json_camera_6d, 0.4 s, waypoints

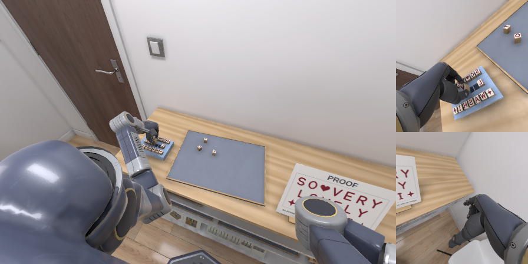R 537 346 284, 0 68 73, 98 -14 13, 72, tips 15 -12 123, 15 106 124, 6 44 75, -10 40 66, -22 39 60. L -218 36 814, 0 68 73, -37 68 -63, 6, tips 15 -31 124, 16 -60 126, 7 -45 65, -10 -43 57, -22 -41 52. Base. Head 32 47. Camera 701, 0 -68 -73
{"right": {"position": [0.537, 0.346, 0.284], "rotation": [-0.189, -0.719, 0.668, 0.982, -0.138, 0.129], "gripper": 0.072, "thumb": [0.015, -0.012, 0.123], "index": [0.015, 0.106, 0.124], "middle": [0.006, 0.044, 0.075], "ring": [-0.010, 0.040, 0.066], "little": [-0.022, 0.039, 0.060]}, "left": {"position": [-0.218, 0.036, 0.814], "rotation": [0.930, 0.268, -0.253, -0.368, 0.682, -0.632], "gripper": 0.006, "thumb": [0.015, -0.031, 0.124], "index": [0.016, -0.060, 0.126], "middle": [0.007, -0.045, 0.065], "ring": [-0.010, -0.043, 0.057], "little": [-0.022, -0.041, 0.052]}, "base": [0.000, 0.000, 0.000], "head": [0.560, 0.821]}

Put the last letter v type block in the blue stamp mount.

{"right": {"position": [0.537, 0.346, 0.284], "rotation": [-0.189, -0.719, 0.669, 0.982, -0.138, 0.129], "gripper": 0.072, "thumb": [0.015, -0.012, 0.123], "index": [0.016, 0.106, 0.124], "middle": [0.006, 0.044, 0.075], "ring": [-0.010, 0.041, 0.067], "little": [-0.021, 0.040, 0.061]}, "left": {"position": [-0.215, 0.036, 0.813], "rotation": [0.930, 0.269, -0.251, -0.368, 0.682, -0.632], "gripper": 0.000, "thumb": [0.015, -0.039, 0.123], "index": [0.016, -0.052, 0.124], "middle": [0.007, -0.045, 0.065], "ring": [-0.010, -0.043, 0.057], "little": [-0.021, -0.041, 0.052]}, "base": [0.000, 0.000, 0.000], "head": [0.559, 0.821]}
